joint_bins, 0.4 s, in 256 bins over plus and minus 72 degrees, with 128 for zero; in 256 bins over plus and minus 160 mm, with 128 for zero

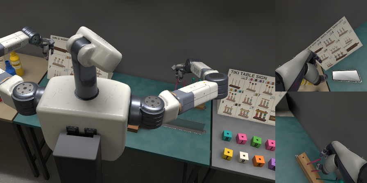R joints 86 56 -111 70 101 -29 -7, 660 -403 205, 0 1 -100, 96 29 0, 13, tips 15 27 124, 15 67 126, 7 44 74, -10 40 66, -22 39 59. L joints 89 65 -96 93 75 -48 25, 622 361 313, 0 0 -100, -99 17 0, 27, tips 15 -18 124, 15 -76 126, 7 -44 74, -10 -40 66, -21 -39 59. Torso joints 871. Base. Camera -561 -174 1281, 71 1 -71, 8 -99 7

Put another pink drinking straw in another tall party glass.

128 128 128 128 128 128 128 19 128 131 128 129 123 128 128 128 128 128 128 128 128 128 128 128 128 128 128 128 128 128 71 128 128 128 128 128 128 128 128 128 128 128 128 128 128 128 128 128 128 128
